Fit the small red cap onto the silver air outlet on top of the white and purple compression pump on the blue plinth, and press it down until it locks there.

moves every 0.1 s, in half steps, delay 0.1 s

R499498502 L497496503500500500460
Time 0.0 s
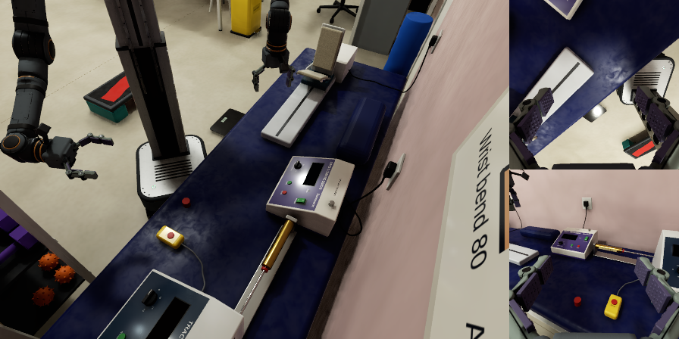C550 R400654383600507493493505400106e335618461 L519654470500600500404500473106e516568546

R497486503 L490494497497502500460
R496468507 L476490482494508500460
R495450509 L454484464489516504460
R494440513 L435480447483524504470
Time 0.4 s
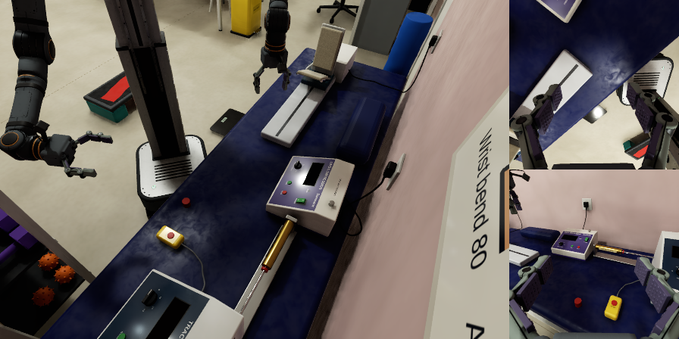C550 R400650384599508493492505400106e333620464 L515653466499600497403498477073e514574547

R494434513 L422476437478528505500
R494432513 L419476431475532505500
R495432512 L420476430474534506500
R495432512 L422478431475534508500
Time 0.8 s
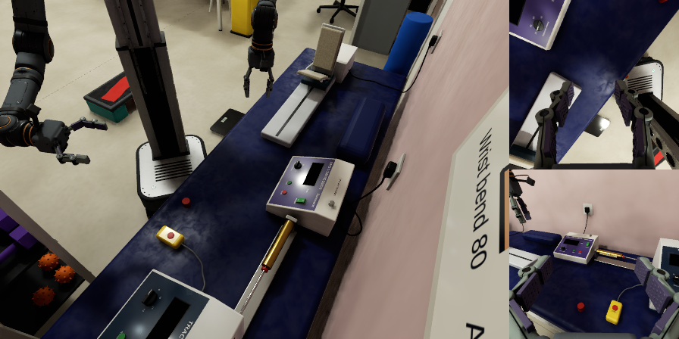C550 R399639386599508493492505400106e329621469 L502649454494599484400493496057e507591545

R495432512 L425480434475534508500
R495432512 L427480438475534508500
R495432512 L428478439474534506500
R494432513 L430478441474534506500
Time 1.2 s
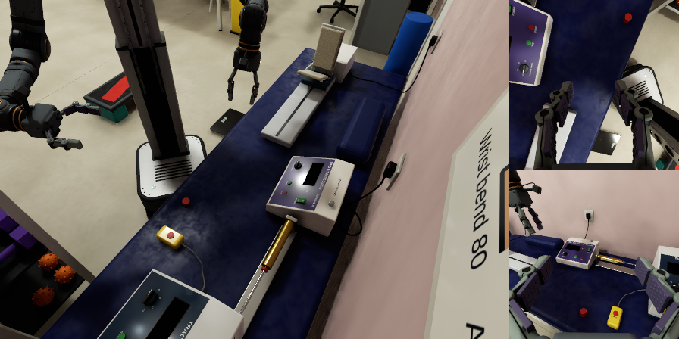C550 R399627387599508493492505400106e325621471 L489646443484595472402490519057e497606539

R496432515 L430478441474534506500
R497432513 L428478439474534506500
R495434512 L428478439474534506500
R497438510 L428478436474534506500
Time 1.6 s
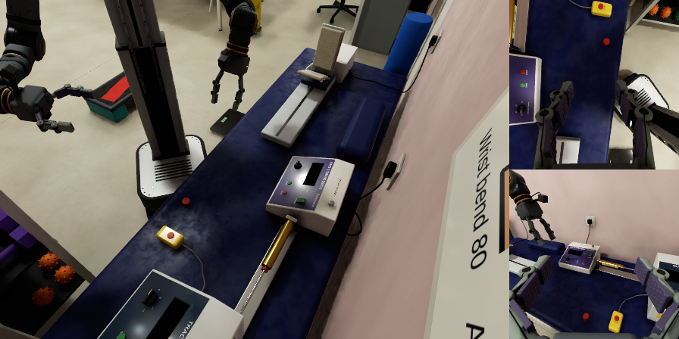C550 R398615389599508493492505400106e321620472 L477642431474589462409491541057e485616531

R495454509 L425478437475534508500
R498474506 L422476434475534508500
L421476433475534508500
L419476431476532506500
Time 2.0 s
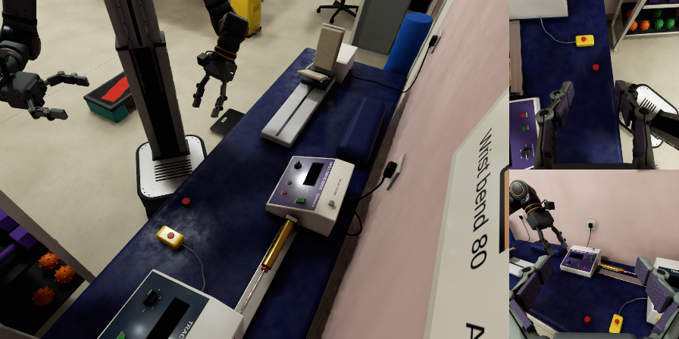C550 R398609390599507493492505400106e319620471 L463639419461581456420494560057e472623519

L427478438479528506500
L440480450483520504500
L461486469487512502500
L482492487493506502500
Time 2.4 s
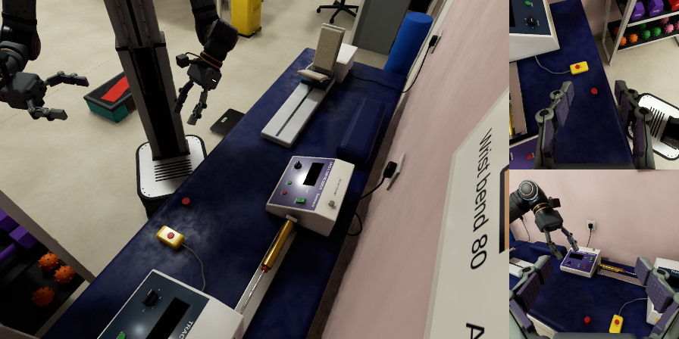C550 R398610390599507493493505400106e319620471 L452636409452575454430499572057e461624508

hold
hold
hold
hold
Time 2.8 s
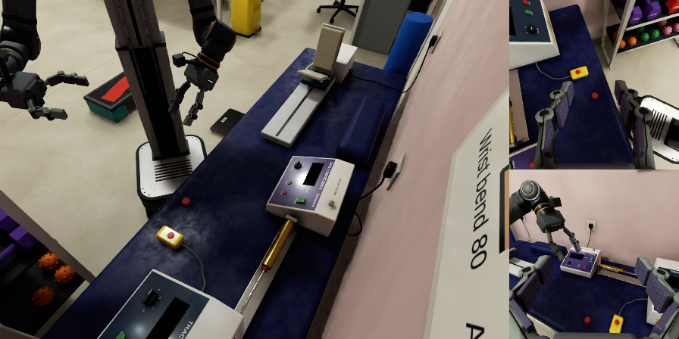C550 R398610390600507493493505400106e319620471 L451635409451574454431500572057e460624508

hold
hold
R499496504 L502496504
hold
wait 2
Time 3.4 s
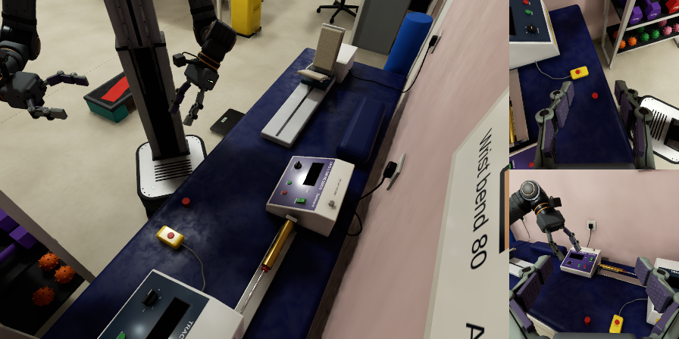C550 R398609390600507493493505400106e319620472 L451635409451574454431500572057e461624508

R500498503
R500500503 L499500502
R500504503e504508498 L499506502e498508496
R500514503e503516497 L500514503e498516496
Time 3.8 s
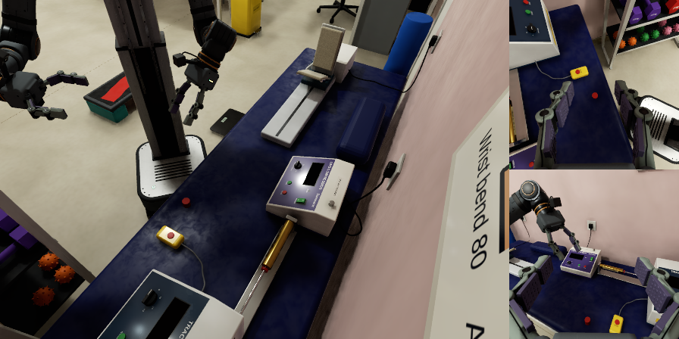C550 R398609390600507493493505400106e319620472 L451635409451574454431500572057e460624508

R500524503e503528497 L500524503e498526496
R500532503e503536497 L500532503e498534496
R500540503e503544497 L500542503e498544496
R500548503e504550498 L500550503e497550497
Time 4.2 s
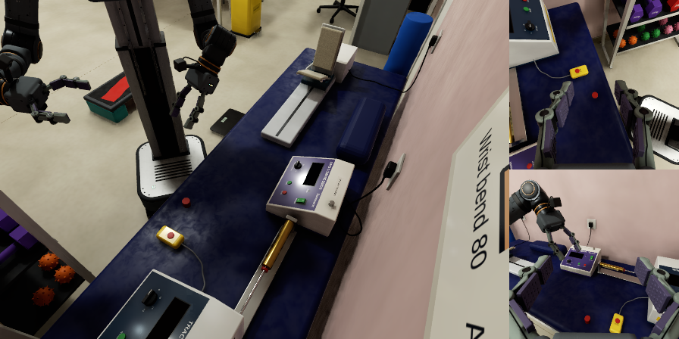C550 R398614390600507493493505400106e319626472 L451640409451574454431500572057e460630508

R500556503e504552498 L500556503e497552500
R499562502e506552500 L500560503e497552500
R499556502e506552500 L500556503e496550499
R500550503e504550498 L499552502e497550497
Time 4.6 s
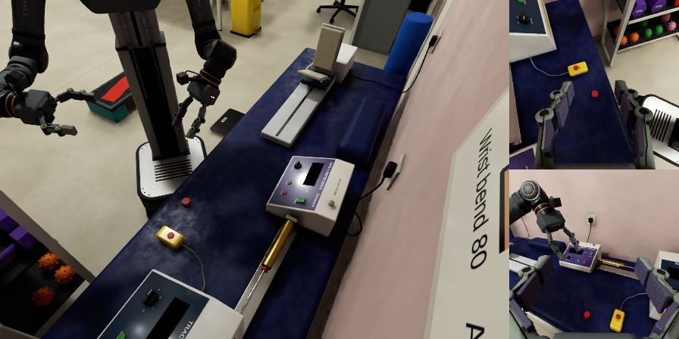C550 R398625390600507493493505400106e319635472 L451651409451574454431500572057e460639509

R500546503e504550498 L499548502e498550496
R500548503e503550497 L500548503e498550496
R500550503e503550497 L500548503e500550497
R500548503e503550497 L500546503e500550497
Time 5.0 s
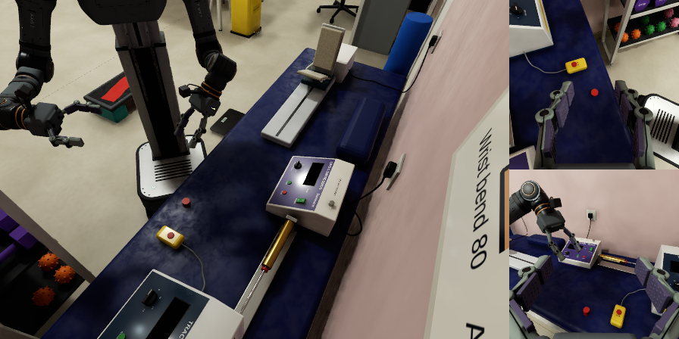C550 R398634390600507493493505400106e319644472 L451660409451574454431500572057e460648509

R500548503e503550497 L500548503e498550496
R499546502e503550497 L500548503e498550496
R499550502e503550497 L500550503e498550496
R499548502e503550497 L502550501e498550496
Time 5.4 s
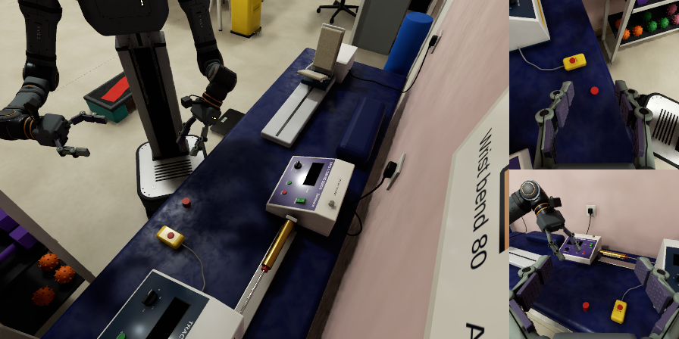C550 R398643390600507493493505400106e319653472 L451669409451574454431500572057e460657509

R500548503e503550497 L502548501e498550496
R502548501e504550498 L500548500e498550496
R502548501e504550498 L499548502e498550496
R500548503e503550497 L499548502e498550496
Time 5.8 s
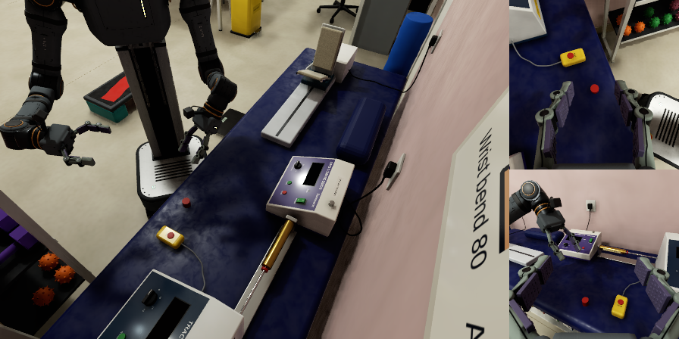C550 R398652390600507493493505400106e319662472 L451678409451574454431500572057e460666509

R500550503e501550498 L500548503e500550497
R500548503e501550498 L500548503e500550497
R499546502e503550497 L500546503e500550497
R499546502e503550497 L500548503e498550496
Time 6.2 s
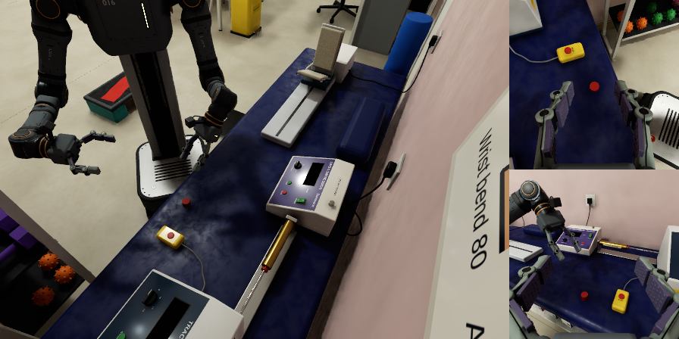C550 R398661390600507493493505400106e319671472 L451687409451574454431500572057e460675509

R499548502e503550497 L500548503e498550496
R500550503e504550498 L500550503e500550497
R500548503e504550498 L502548501e498550496
R500546503e503550497 L502546501e498550496
